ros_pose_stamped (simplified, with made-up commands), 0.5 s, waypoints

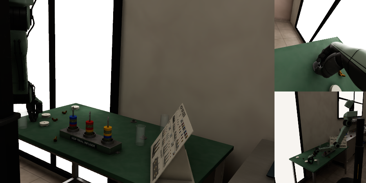R 636 333 22, 0 0 -100, 98 17 0, 16, tips 19 35 149, 30 75 150, 8 66 150, -13 48 79. Base. Camera -935 -815 660, 94 27 -23, 29 -96 5
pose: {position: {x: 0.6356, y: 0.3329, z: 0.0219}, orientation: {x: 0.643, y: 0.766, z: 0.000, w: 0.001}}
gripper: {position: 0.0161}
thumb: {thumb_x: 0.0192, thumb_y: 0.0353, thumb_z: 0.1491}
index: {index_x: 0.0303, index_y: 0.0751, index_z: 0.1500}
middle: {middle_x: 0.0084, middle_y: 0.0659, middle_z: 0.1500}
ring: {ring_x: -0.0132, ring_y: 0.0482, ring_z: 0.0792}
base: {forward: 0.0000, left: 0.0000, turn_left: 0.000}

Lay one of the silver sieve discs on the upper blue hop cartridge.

pose: {position: {x: 0.6358, y: 0.3330, z: 0.0211}, orientation: {x: 0.643, y: 0.766, z: 0.000, w: 0.001}}
gripper: {position: 0.0000}
thumb: {thumb_x: 0.0201, thumb_y: 0.0486, thumb_z: 0.1457}
index: {index_x: 0.0294, index_y: 0.0681, index_z: 0.1483}
middle: {middle_x: 0.0073, middle_y: 0.0608, middle_z: 0.1477}
ring: {ring_x: -0.0132, ring_y: 0.0483, ring_z: 0.0727}
base: {forward: -0.0001, left: 0.0000, turn_left: 0.000}
